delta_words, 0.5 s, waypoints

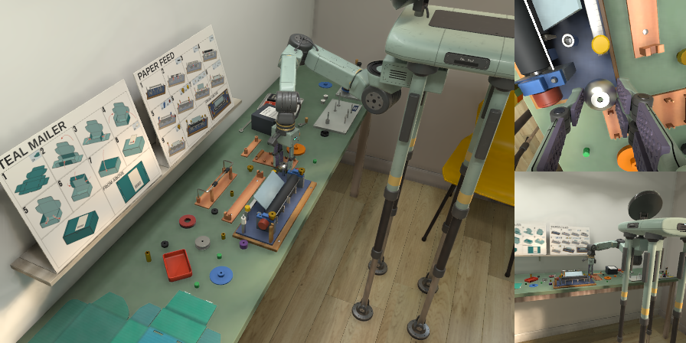R 95 970 1328, 0 100 0, -76 0 65, 39. Base. Camera 1826, 0 61 80, 100 0 0

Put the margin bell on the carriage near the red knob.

R down 13 close 2
